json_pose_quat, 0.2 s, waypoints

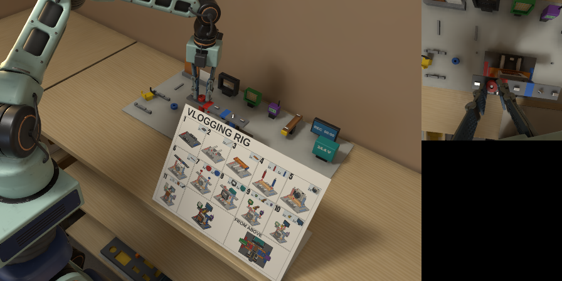R 610 -55 166, 1 1 -100, 40 -92 -1, 26. Base. Camera -198 -658 912, 60 41 -69, 61 -79 5
{"arm": {"position": [0.610, -0.055, 0.166], "rotation": [0.004, -0.979, -0.203, -0.004], "gripper": 0.026}, "base": [0.000, 0.000, 0.000]}

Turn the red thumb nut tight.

{"arm": {"rotation": [0.005, -0.980, -0.200, -0.003], "gripper": 0.037}}
